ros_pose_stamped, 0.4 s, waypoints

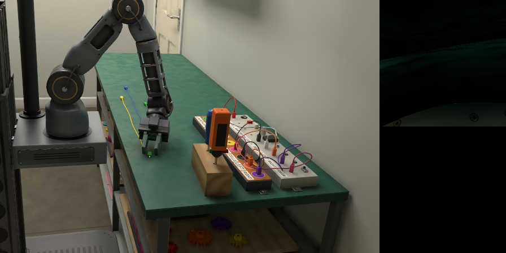R 306 -183 23, -32 -81 -50, 93 -36 -1, 28. Base. Camera 41 -1372 576, 29 89 -36, 96 -28 8
pose: {position: {x: 0.3056, y: -0.1827, z: 0.0226}, orientation: {x: 0.712, y: 0.492, z: -0.416, w: 0.280}}
gripper: {position: 0.0278}
base: {forward: 0.0000, left: 0.0000, turn_left: 0.000}

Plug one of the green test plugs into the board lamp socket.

pose: {position: {x: 0.3055, y: -0.1826, z: 0.0215}, orientation: {x: 0.712, y: 0.492, z: -0.416, w: 0.280}}
gripper: {position: 0.0000}
